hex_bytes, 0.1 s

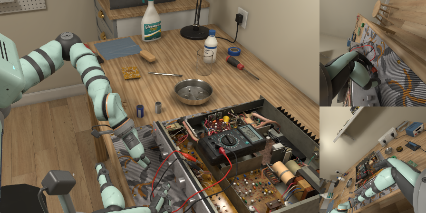R -36 361 316, -3 18 98, 91 40 -5, 81, tips 13 -10 103, 18 89 104, 3 90 105. L -41 710 684, 38 90 20, -47 0 88, 7, tips 15 -25 90, 15 -53 92, 5 -37 57. Camera 1542, 0 59 81, 100 0 0

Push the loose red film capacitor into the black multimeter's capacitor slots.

80080080080080080000080080080080080080080080080083C82480079D7F8733FFF80080080080080D8008018007EC
